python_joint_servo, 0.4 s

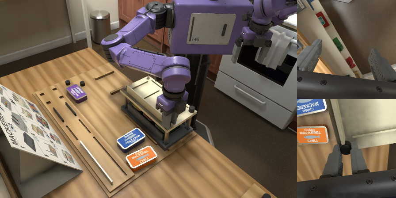R joints 80 40 113 84 -51 -132 52, 572 -221 149, 1 1 -100, -61 79 0, 21. L joints 142 40 69 123 100 99 -138, 346 97 258, 0 0 -100, 0 100 0, 94. Torso joints 751. Base. Camera 1132 -341 757, -74 6 -67, 4 100 4
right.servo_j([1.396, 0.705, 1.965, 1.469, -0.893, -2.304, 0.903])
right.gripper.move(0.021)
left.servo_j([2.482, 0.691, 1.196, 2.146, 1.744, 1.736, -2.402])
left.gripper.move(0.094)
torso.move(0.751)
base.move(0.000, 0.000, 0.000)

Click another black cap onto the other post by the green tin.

right.servo_j([1.382, 0.706, 1.966, 1.471, -0.914, -2.287, 0.891])
right.gripper.move(0.000)
